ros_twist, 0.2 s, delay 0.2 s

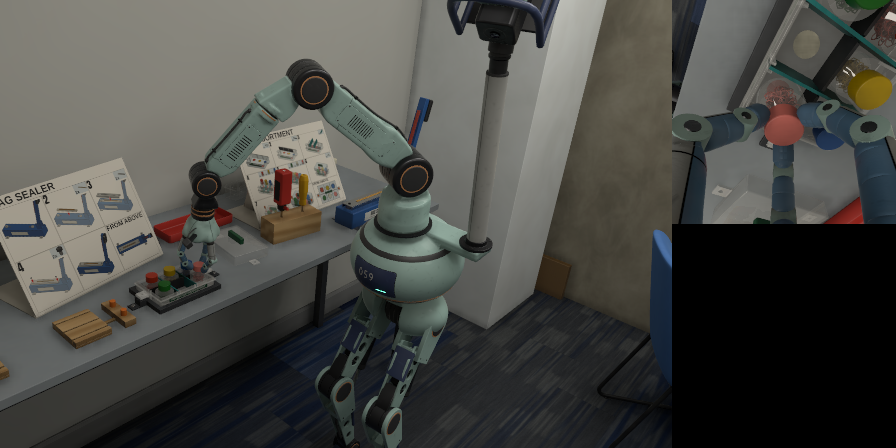R 444 -298 71, 1 -10 -99, 1 -99 10, 25, tips 0 -21 146, 18 10 146, -17 9 146. Base. Camera 1342 916 920, -69 -58 -43, -67 74 8

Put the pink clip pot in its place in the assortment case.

twist: {linear: {x: -0.001, y: 0.000, z: -0.023}, angular: {x: 0.00, y: 0.00, z: 0.00}}
gripper: {position: 0.010}
thumb: {thumb_x: 0.000, thumb_y: 0.000, thumb_z: 0.000}
index: {index_x: 0.000, index_y: 0.000, index_z: 0.000}
middle: {middle_x: 0.000, middle_y: 0.000, middle_z: 0.000}
cmd_vel: {linear: {x: 0.000, y: 0.000}, angular: {z: 0.00}}
